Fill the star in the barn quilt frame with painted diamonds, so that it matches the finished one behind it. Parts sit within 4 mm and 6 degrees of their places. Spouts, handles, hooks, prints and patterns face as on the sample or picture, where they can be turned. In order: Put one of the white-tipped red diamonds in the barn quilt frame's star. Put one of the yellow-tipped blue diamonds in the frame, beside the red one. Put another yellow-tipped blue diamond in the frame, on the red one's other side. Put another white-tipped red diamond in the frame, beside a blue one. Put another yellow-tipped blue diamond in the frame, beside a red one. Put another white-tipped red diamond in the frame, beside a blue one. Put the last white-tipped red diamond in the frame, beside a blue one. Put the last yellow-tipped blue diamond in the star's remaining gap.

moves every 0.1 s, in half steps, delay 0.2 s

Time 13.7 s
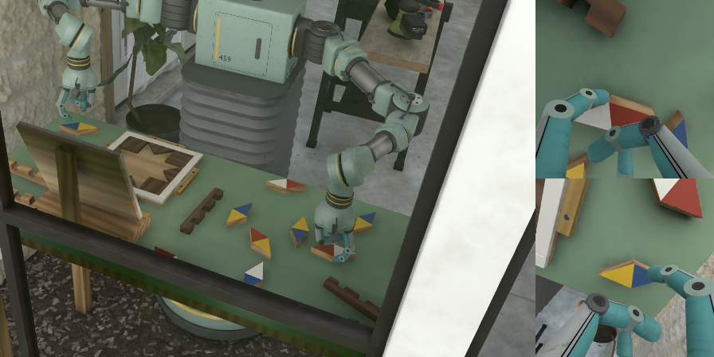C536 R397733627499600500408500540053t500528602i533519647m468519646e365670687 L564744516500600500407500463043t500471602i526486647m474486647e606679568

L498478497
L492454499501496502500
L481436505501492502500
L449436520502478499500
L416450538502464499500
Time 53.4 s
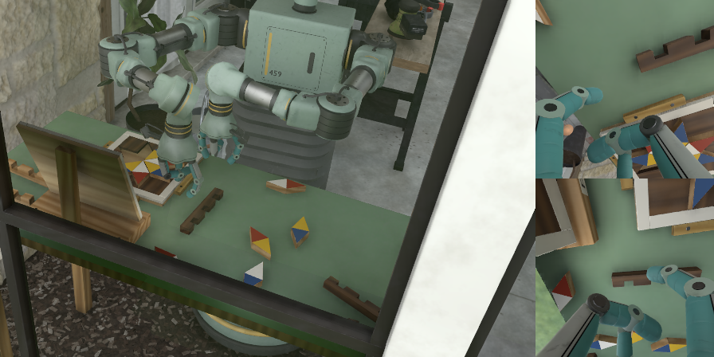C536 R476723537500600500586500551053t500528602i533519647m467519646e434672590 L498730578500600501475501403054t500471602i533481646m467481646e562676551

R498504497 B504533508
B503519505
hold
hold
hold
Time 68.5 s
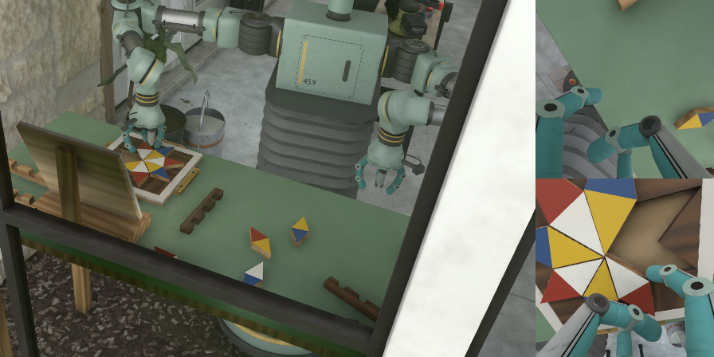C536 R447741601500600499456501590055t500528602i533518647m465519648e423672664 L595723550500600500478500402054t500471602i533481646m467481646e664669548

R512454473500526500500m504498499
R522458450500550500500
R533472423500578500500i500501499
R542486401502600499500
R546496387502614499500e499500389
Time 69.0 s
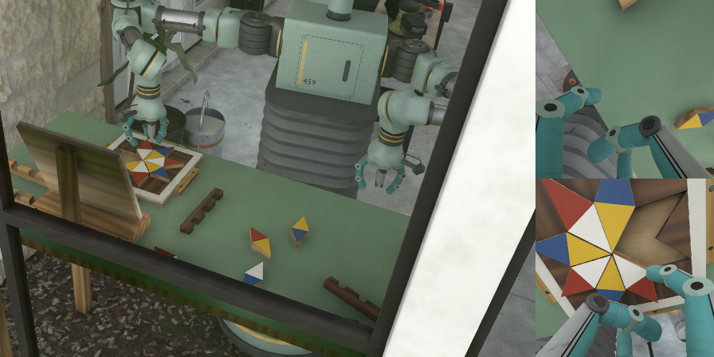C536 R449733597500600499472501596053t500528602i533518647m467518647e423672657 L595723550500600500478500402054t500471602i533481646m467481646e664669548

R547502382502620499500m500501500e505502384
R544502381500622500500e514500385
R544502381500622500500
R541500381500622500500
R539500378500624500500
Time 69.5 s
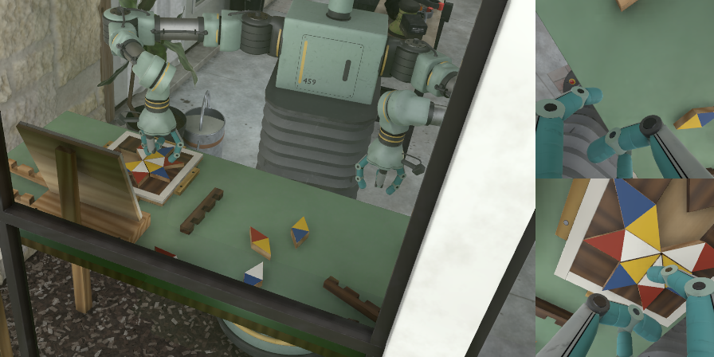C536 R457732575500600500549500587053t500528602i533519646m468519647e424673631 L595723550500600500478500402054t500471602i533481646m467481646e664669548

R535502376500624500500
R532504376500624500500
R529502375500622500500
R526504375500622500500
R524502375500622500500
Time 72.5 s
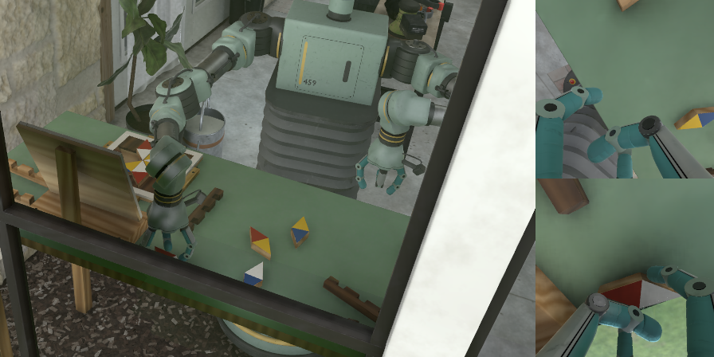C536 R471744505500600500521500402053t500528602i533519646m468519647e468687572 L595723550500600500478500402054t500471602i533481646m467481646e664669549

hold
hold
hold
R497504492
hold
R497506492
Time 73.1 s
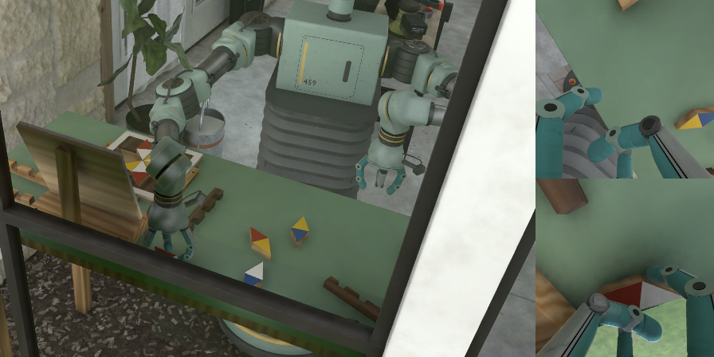C536 R471744505500600500521500402053t500528602i533519646m468519647e468687572 L595723550500600500478500402054t500471603i533481646m467481646e664669549

hold
R498504494
hold
hold
R498502494
R498500494
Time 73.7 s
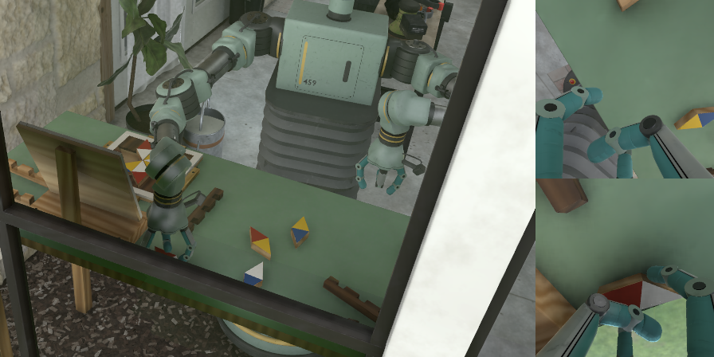C536 R471745505500600500521500402053t500528602i533519646m468519647e468687572 L595723550500600500478500402054t500471603i533481646m467481646e664669549

hold
hold
hold
Ri492495500m508495500
hold
hold
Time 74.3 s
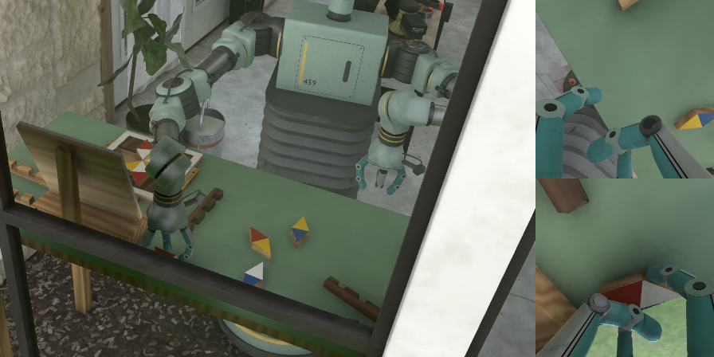C536 R471744505500600500521500402053t500528602i533519646m468519647e468686572 L595723550500600500478500402054t500471602i533481646m467481646e664669549

Ri495497500m505498500
Ri492497499m507498499
Ri490497498m509497498
Ri488497497m511497497
Ri486498497m513497496
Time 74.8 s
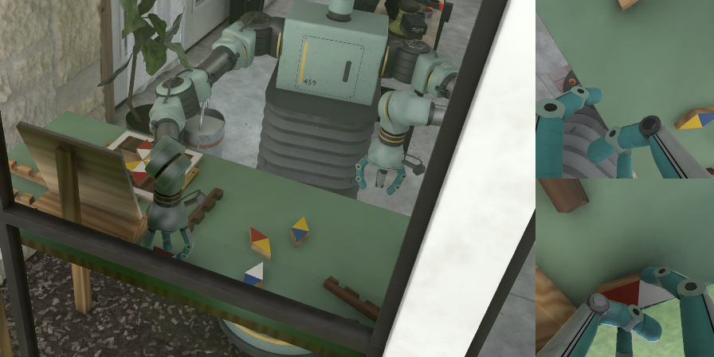C536 R471744505500600500521500402043t500528602i527514647m473514647e468686572 L595723550500600500478500402054t500471602i533481646m467481646e664669549

Ri485498496m515498495
hold
hold
hold
R498496494
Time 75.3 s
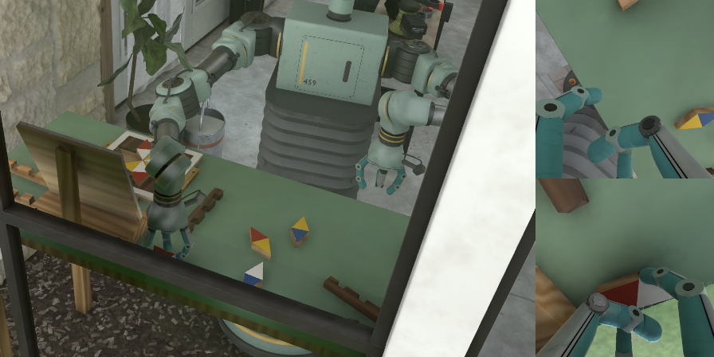C536 R471744505500600500521500402042t500528602i526514647m473513647e468686572 L595723550500600500478500402054t500471602i533481646m467481646e664669549

R499482496
R503462500501498502500
R511446511501496502500
R528446542500488500500
R541458575500480500500
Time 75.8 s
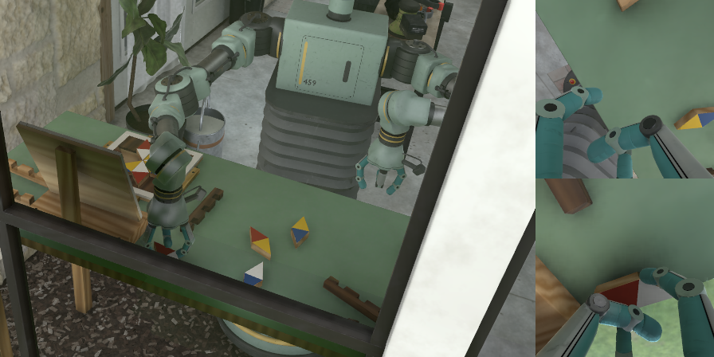C536 R471740505500600500521500402042t500528602i526514647m473513647e467685572 L595723550500600500478500402054t500471602i533481646m467481646e664669549

R542478615500470500500
R532492641500466500500
R506500656502462499500
R479502661502460499500
R450504659502460499500
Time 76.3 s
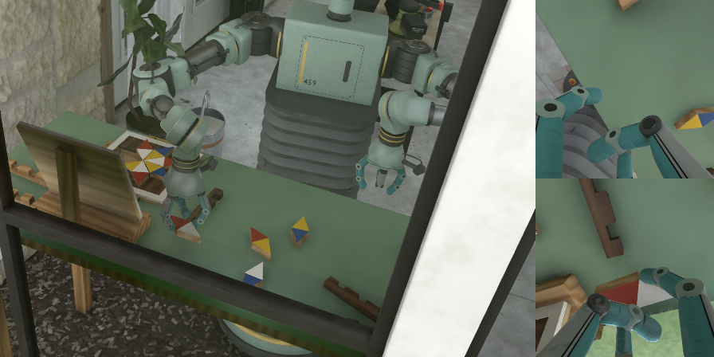C536 R478733527499600498540499408042t500528602i526514647m473513647e448684588 L595723550500600500478500402054t500471602i533481646m467481646e664669549

R428504654502460499500
R409502646502460499500
R394502637502460499500
R385502629502460499500
R379502621502460499500
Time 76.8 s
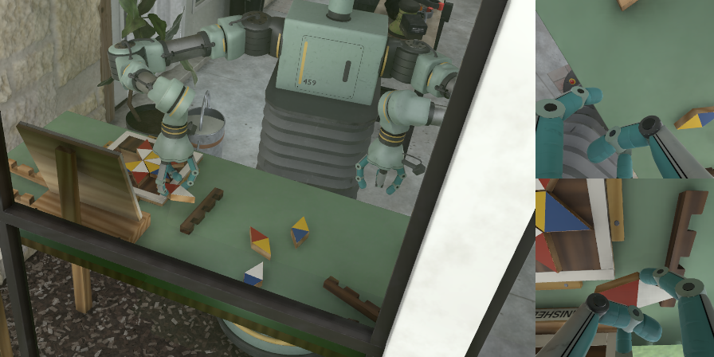C536 R464733559499600498564499423042t500528602i526514647m473513647e429683617 L595723550500600500478500402054t500471602i533481646m467481646e664669549

R374506615500460500500
R370508607500460500500
R377512596500462500500
R387514583500466500500
R417514560501476502500
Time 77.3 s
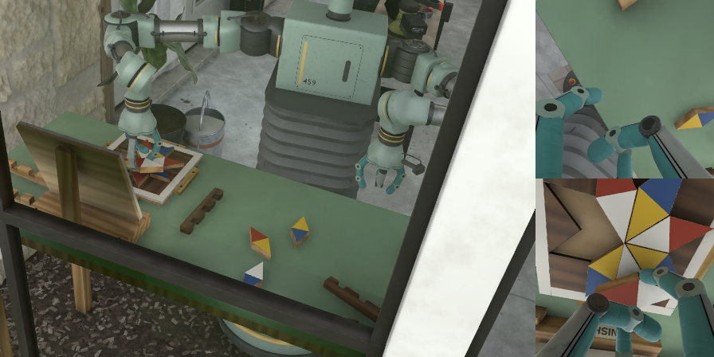C536 R439734583501600498583498444042t500528602i526514647m473513647e422676649 L595723550500600500478500402054t500471603i533481646m467481646e664669549

R446512535501484502500
R474506515
hold
hold
R500502497
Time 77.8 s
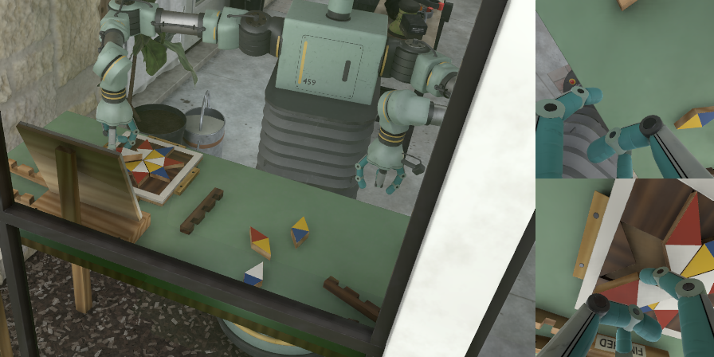C536 R427736591501600498589499454042t500528602i526514647m473513647e423673659 L595723550500600500478500402054t500471602i533481646m467481646e664669549

hold
hold
hold
hold
R502500496
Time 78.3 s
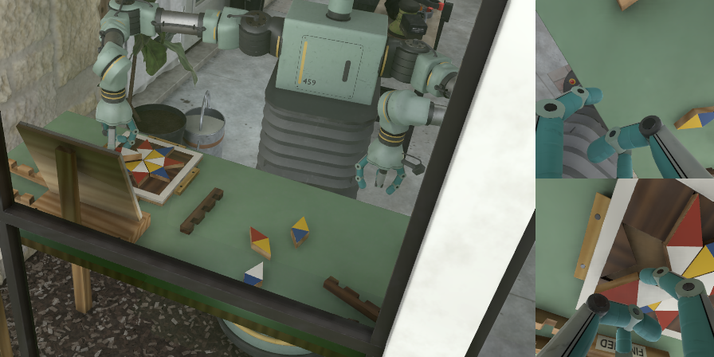C536 R427736591500600498589499454042t500528602i526514647m473513647e423673659 L595723550500600500478500402054t500471602i533481646m467481646e664669548

hold
hold
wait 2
R498502501503500498500
R497504505506498498500
R497508505
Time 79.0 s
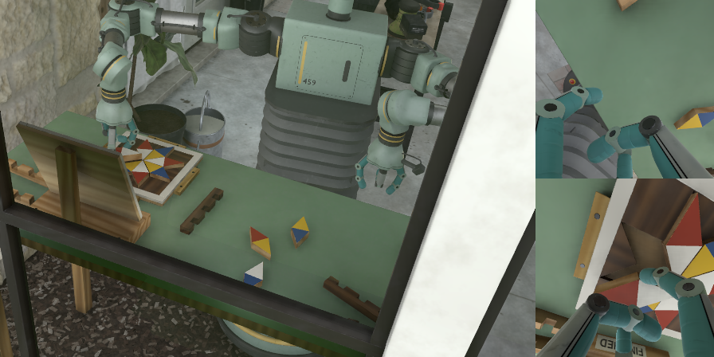C536 R427736591500600498589499454042t500528602i526514647m473513647e423673659 L595723550500600500478500402054t500471602i533481646m467481646e664669548

R500512503504500499500
R503514498
R506514495
R509512495
R509510495
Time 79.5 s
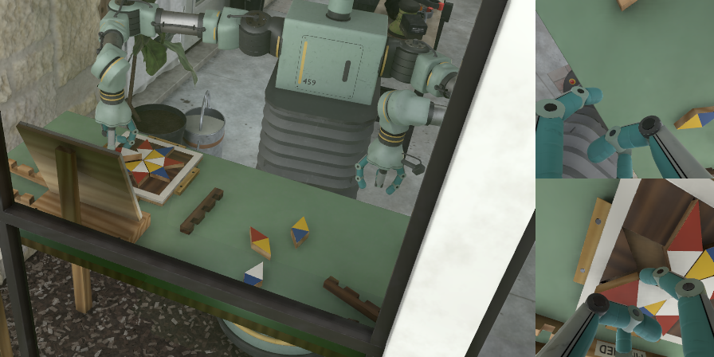C536 R427737592502600501589499454042t500528602i526514647m473513647e423673658 L595723550500600500478500402054t500471602i533481646m467481646e664669548

R508510497
R502510496
R500510497
R500510497
R500510497
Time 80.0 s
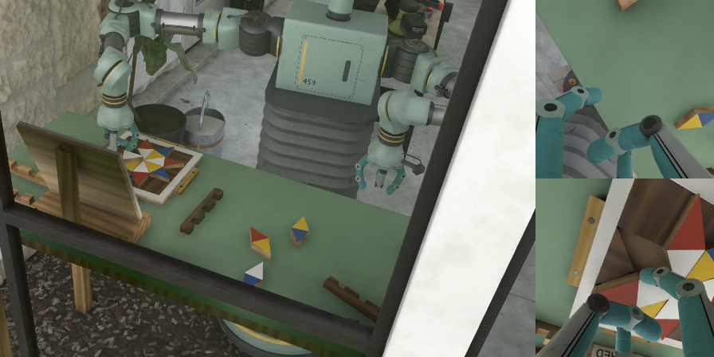C536 R428739592502600501589499454042t500528602i526514647m473513647e423674658 L595723550500600500478500402054t500471602i533481646m467481646e664669548

R498512497
hold
hold
hold
hold
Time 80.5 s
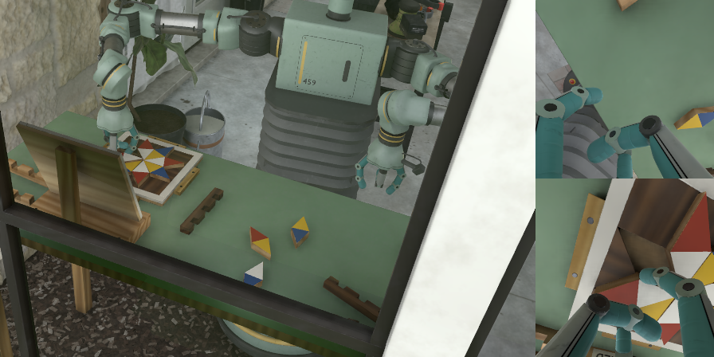C536 R428741592502600501589499454042t500528602i526514647m473513647e423674658 L595723550500600500478500402054t500471602i533481646m467481646e664669548

hold
hold
hold
Ri510506500m490506500
hold
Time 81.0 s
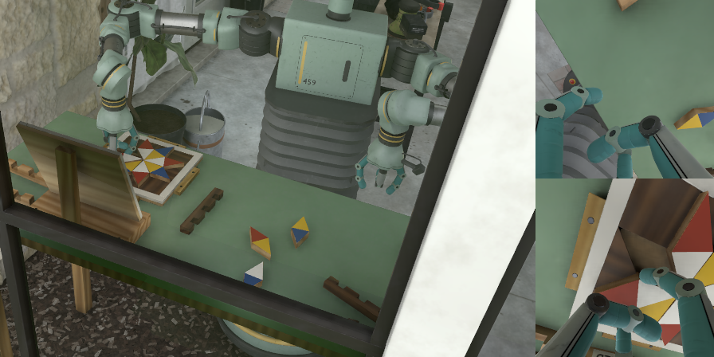C536 R428741592502600501589499454042t500528602i526514647m473513647e423674658 L595723550500600500478500402054t500471602i533481646m467481646e664669548

Ri510506499m490506499
hold
Ri500500499m501500500
Ri497499500m503499501
hold
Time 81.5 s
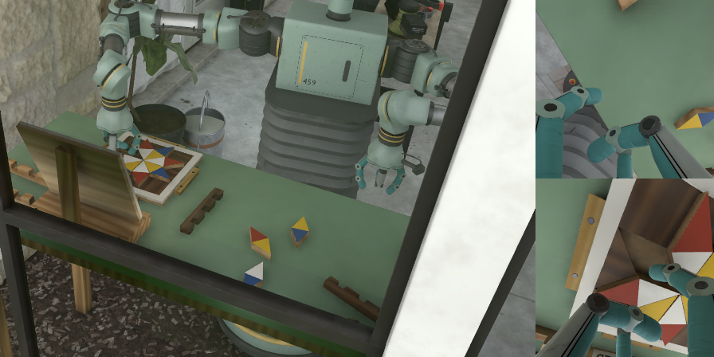C536 R428741592502600501589499454058t500528602i536520647m463520646e423674658 L595723550500600500478500402054t500471603i533481646m467481646e664669548

Rm503500500
R500502497
hold
hold
hold
hold
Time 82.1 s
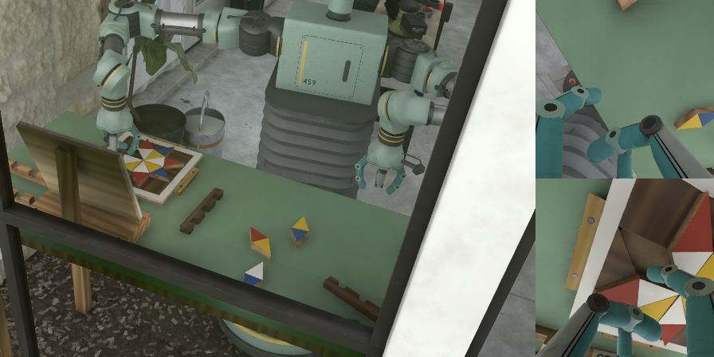C536 R428741592502600501589499454053t500528602i533519647m467519647e423674658 L595723550500600500478500402054t500471602i533481646m467481646e664669548

hold
R500494497
R500486497
R500474497
R500466497
R500466497
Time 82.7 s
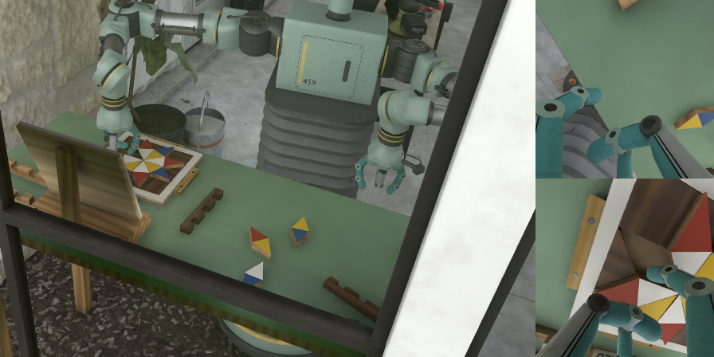C536 R428740592502600501589499454053t500528602i533519647m467519647e423674658 L595723550500600500478500402054t500471602i533481646m467481646e664669548

R500470497
R500482497
hold
hold
hold
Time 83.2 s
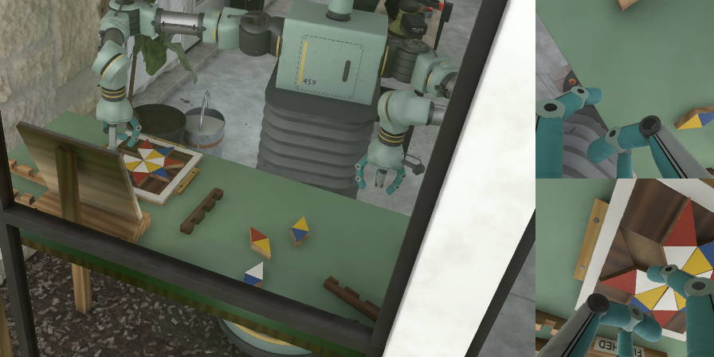C536 R428734592502600501589499454053t500528602i533519647m467519647e423673658 L595723550500600500478500402054t500471602i533481646m467481646e664669548

hold
hold
Rt500498507i501501501m498501501
Rt500481529i511507503m489506503
Rt500445547i524514503m475514503
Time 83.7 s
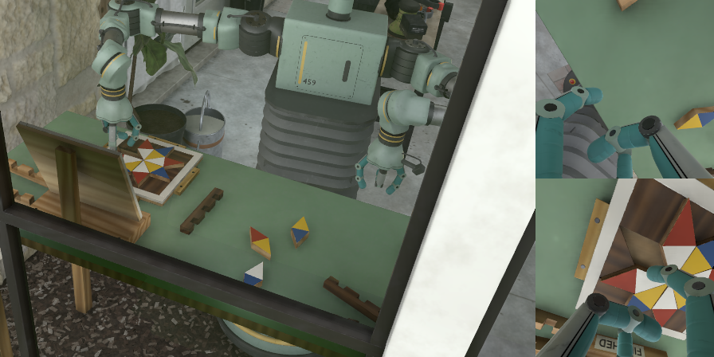C536 R428734592502600501589499454054t500528604i533519647m467519647e423673658 L595723550500600500478500402054t500471602i533481646m467481646e664669548

Rt500405537i532519499m470517500
Rt500414516i527516497m472516497
Rt500448498
Rt500477494i507504498
hold
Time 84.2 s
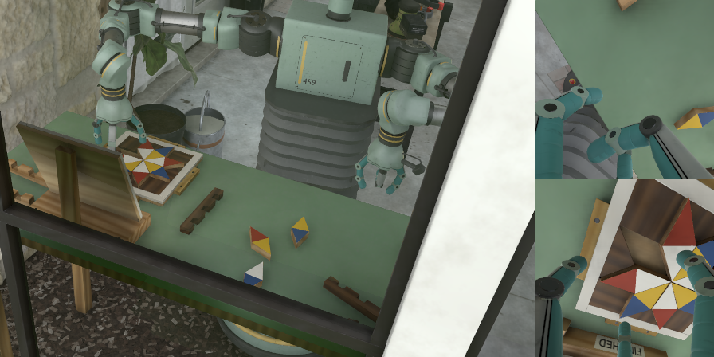C536 R428734592502600501589499454138t500428650i569540648m431540648e423673658 L595723550500600500478500402054t500471603i533481646m467481646e664669548

hold
hold
R507502492500494500500t500512500i493496500m507496500
R519502488500484500500t500513500i490494499m510494499
R549502474500460500500t500511500i491495499
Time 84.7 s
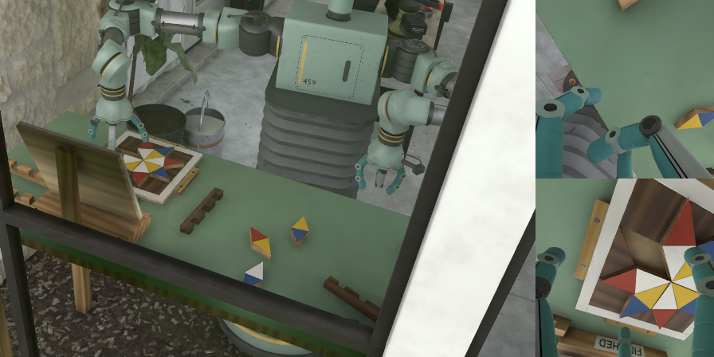C536 R428734592502600501589499454142t500421647i569540647m431540647e423673658 L595723550500600500478500402054t500471602i533481646m467481646e664669548

R580502460500436500500t500507500i491495499m508495499
R615502443500410500500t500505500i490494500m510494500
R635500432500392500500t500505500i489494500m511494500
R647502428498382501500t500505500i489494500m511494500e508518394
R650502425498378501500t500506500i489494500m510494500e517518380
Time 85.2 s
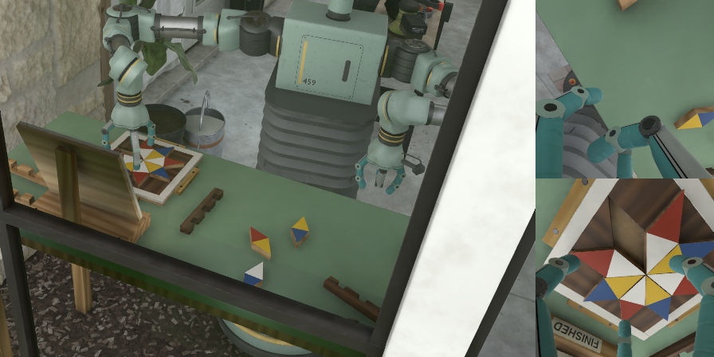C536 R444734584501600502600499498108t500436647i552530646m447531647e423677647 L595723550500600500478500402054t500471602i533481646m467481646e664669549

R653502426498378501500t500507500i489494500m510494500e525514371
R653500426500378500500t500508500i490494497m510494498e536512362
R652502428500378500500t500509500i490494493m510494494e548502358
R651502427500378500500t500509500i494496494m510494490
R651502427499378498500t500508500i496497494m505497494
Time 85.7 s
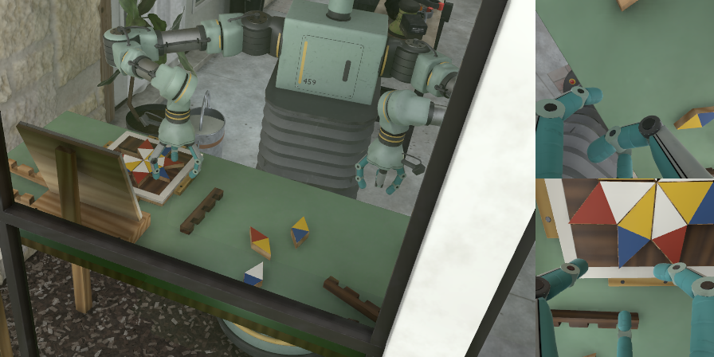C536 R475734569499600501566500575076t500447647i536521643m463521644e429680618 L595723550500600500478500402054t500471603i533481646m467481646e664669548

R651502427500378497500t500511493i497498495m503498495
R651502427500378497500t500512490
R651502427499378498500t500507497i495497497m505497497
R653502426499378498500t500509501i488493495m512493495
R653502426499378498500t500500499i501500500m499500500
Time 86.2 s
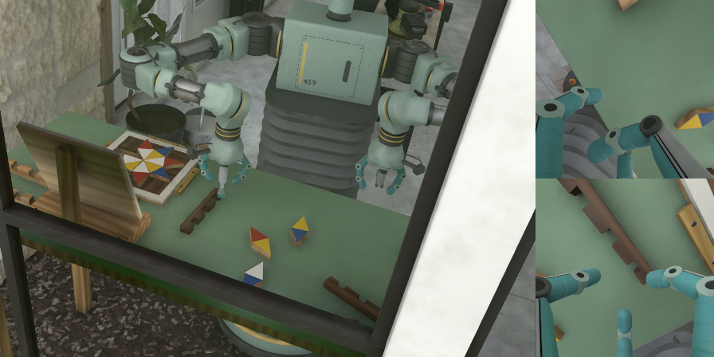C536 R506734555499600501485499599054t500463639i530517636m470517636e446678588 L595723550500600500478500402054t500471602i533481646m467481646e664669548

R651506427502376499500t500502496i501501501m499501501
R647508428500378500500t500498495i507504502m494504502
R636508434499388498500
R619508442499402498500
R586508458500428497500
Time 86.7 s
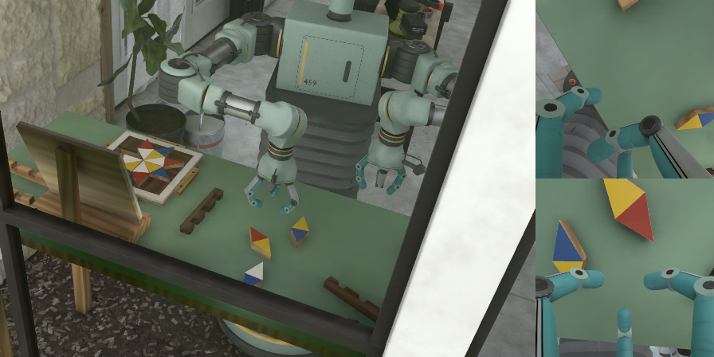C536 R533734542499600500420499560051t500466637i529516636m472516636e468674571 L595723550500600500478500402054t500471602i533481646m467481646e664669548

R553508471500454497500
R523506484499478498500
hold
hold
hold
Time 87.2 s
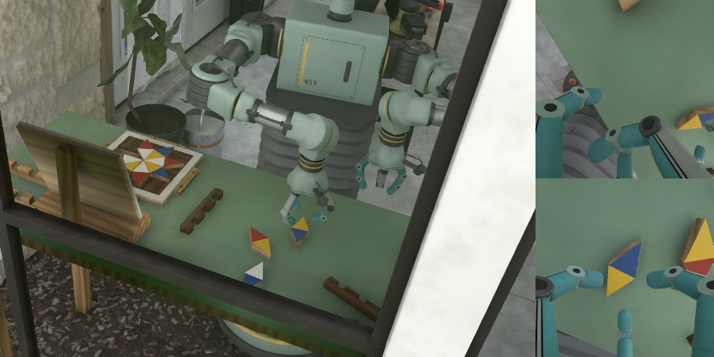C536 R548735535500600500402500522054t500465636i530517636m470517636e485671563 L595723550500600500478500402054t500471602i533481646m467481646e664669548

hold
hold
hold
hold
R496504498
hold
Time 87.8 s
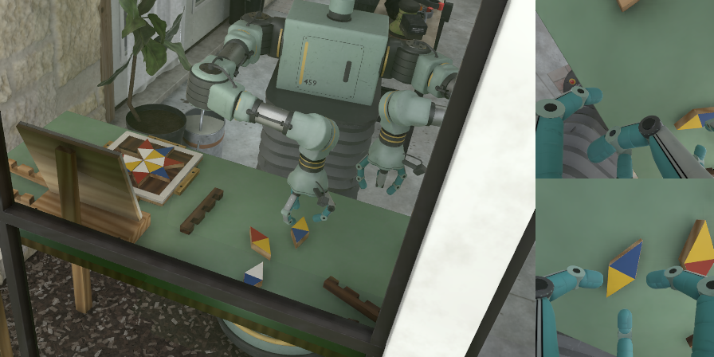C536 R548735535500600499402500522054t500465636i530517636m470517636e485671563 L595723550500600500478500402054t500471602i533481646m467481646e664669549

R496504498
hold
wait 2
R499514498
R500524497503500500500
R500540497
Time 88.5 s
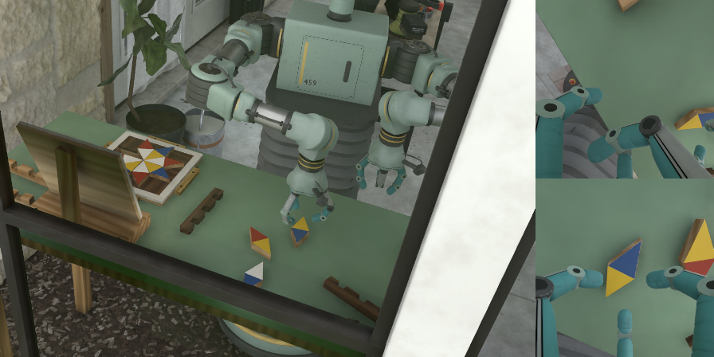C536 R548735535500600499402500522054t500465636i530517636m470517636e485671563 L595723550500600500478500402054t500471603i533481646m467481646e664669549

R502548496e503532500
R500550497
R500542497
R498532497
R498524497
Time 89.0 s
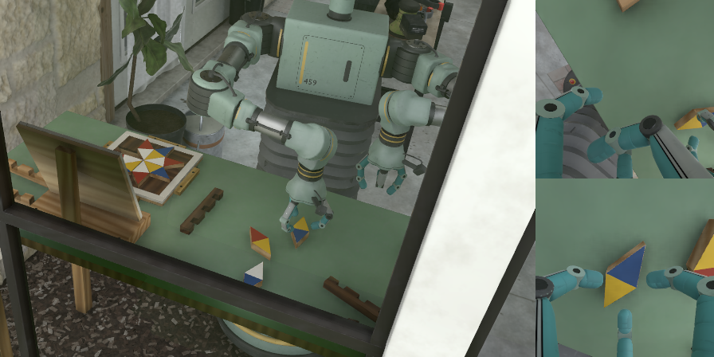C536 R548743535499600501402499522054t500465636i530517636m470517636e486677563 L595723550500600500478500402054t500471602i533481646m467481646e664669548

hold
hold
hold
hold
Rt500507496i495497497m504497497
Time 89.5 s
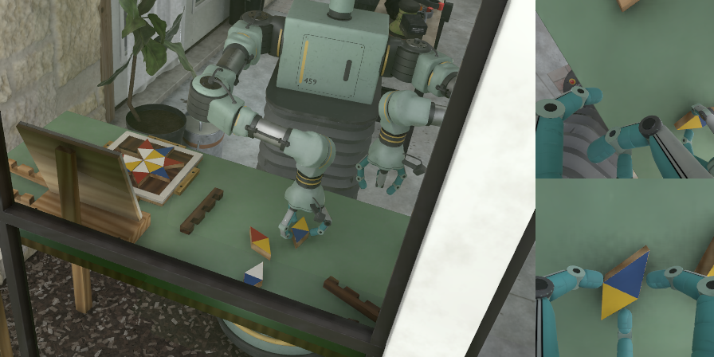C536 R548746534499600501402499522054t500465636i530517636m470517636e486679563 L595723550500600500478500402054t500471602i533481646m467481646e664669549

R499504498
Rt500505497
Rt500497501i501501500m499501500
Rt500498501i498499499m502499499
Rt500501500i496497498m504498498
Rt500504499i494497497m505497497
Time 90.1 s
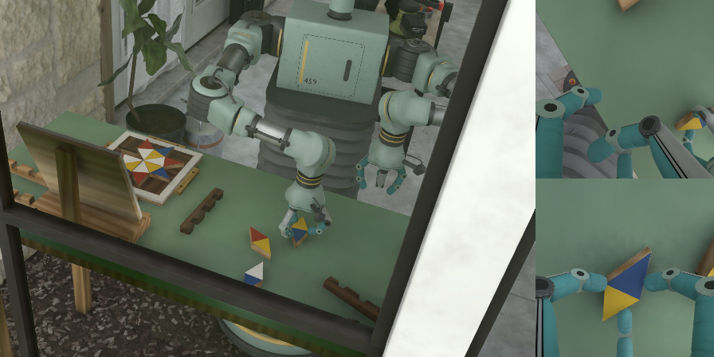C536 R548746535499600501402499522047t500468634i527516633m473516633e486679563 L595723550500600500478500402054t500471602i533481646m467481646e664669549

Rt500505497i495497497m505497497
Ri495496498m505496498
Rt500506497i496495498
hold
hold
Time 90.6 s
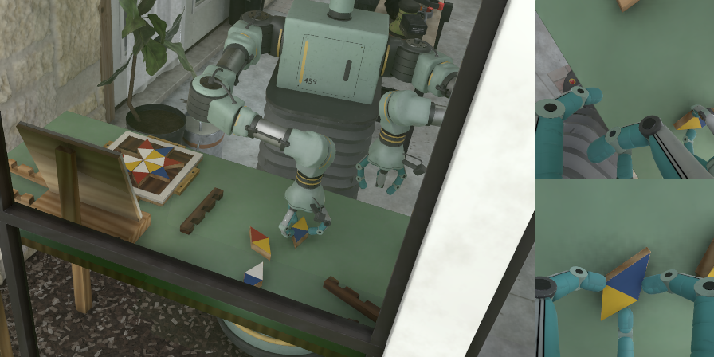C536 R548746535499600501402499522043t500468633i524515632m476515632e486679563 L595723550500600500478500402054t500471603i533481646m467481646e664669549

R498492497
R498480497
R491456502500504500500
R479440509500510500500
R448440528500526500500
R415452547500544500500
